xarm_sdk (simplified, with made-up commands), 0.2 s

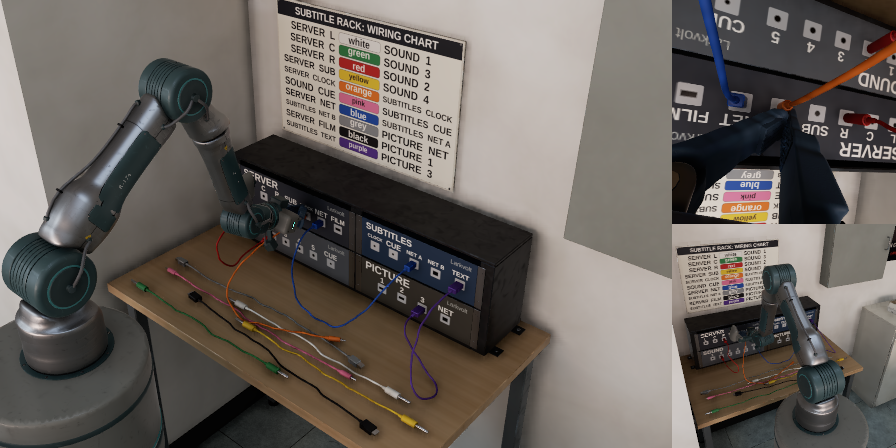R 711 -124 184, 92 -7 -38, 12 98 13, 0. Base. Camera -738 -980 1170, 76 40 -52, 46 -89 -1
arm.set_servo_cartesian([711.3, -123.6, 184.4, 161.4, 66.6, 155.8])
arm.set_gripper_position(0)
base.move(0.0, 0.0, 0.0)

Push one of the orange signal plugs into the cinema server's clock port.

arm.set_servo_cartesian([712.9, -124.1, 182.0, 161.6, 66.2, 155.8])
